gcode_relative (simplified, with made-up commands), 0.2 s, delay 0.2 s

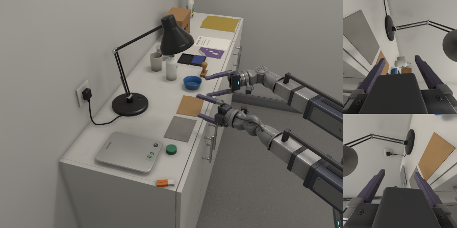R 668 -393 969, 87 46 -15, -13 -7 -99, 80. L 669 -243 970, 89 -42 -15, 13 -6 99, 80. Camera 478 756 1725, 24 -75 -62, -95 -30 0

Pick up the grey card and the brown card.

T1 G91 G1 X-0.1 Y-0.4 Z-16.9
T2 G91 G1 X0.0 Y0.1 Z-17.5 A0.1 B0.2 C0.0 S80.0
